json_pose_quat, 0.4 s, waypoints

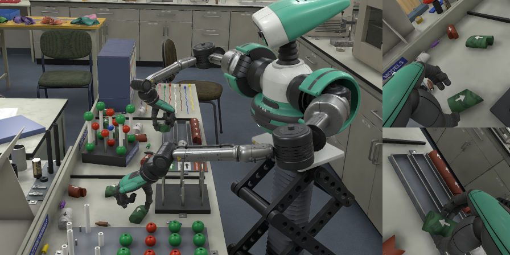R 284 -468 870, 0 0 -100, -99 -11 0, 32, tips 15 22 124, 24 68 125, 7 71 125, -10 43 56, -22 41 51. L 594 56 859, -12 -13 -98, -74 67 0, 50, tips 15 -14 124, 24 -80 125, 6 -79 126, -10 -40 66, -22 -39 60. Base. Camera 1012 1201 1562, -43 -83 -36, -89 45 3
{"right": {"position": [0.284, -0.468, 0.870], "rotation": [0.000, -0.746, 0.666, 0.000], "gripper": 0.032, "thumb": [0.015, 0.022, 0.124], "index": [0.024, 0.068, 0.125], "middle": [0.007, 0.071, 0.125], "ring": [-0.010, 0.043, 0.056], "little": [-0.022, 0.041, 0.051]}, "left": {"position": [0.594, 0.056, 0.859], "rotation": [0.081, 0.403, -0.911, 0.034], "gripper": 0.050, "thumb": [0.015, -0.014, 0.124], "index": [0.024, -0.080, 0.125], "middle": [0.006, -0.079, 0.126], "ring": [-0.010, -0.040, 0.066], "little": [-0.022, -0.039, 0.060]}, "base": [0.000, 0.000, 0.000]}

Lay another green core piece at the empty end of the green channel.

{"right": {"position": [0.226, -0.553, 0.874], "rotation": [-0.002, -0.599, 0.801, -0.002], "gripper": 0.017, "thumb": [0.016, 0.041, 0.120], "index": [0.023, 0.059, 0.123], "middle": [0.006, 0.062, 0.123], "little": [-0.021, 0.041, 0.052]}, "left": {"gripper": 0.051, "middle": [0.006, -0.080, 0.126], "ring": [-0.010, -0.040, 0.065], "little": [-0.021, -0.038, 0.059]}}
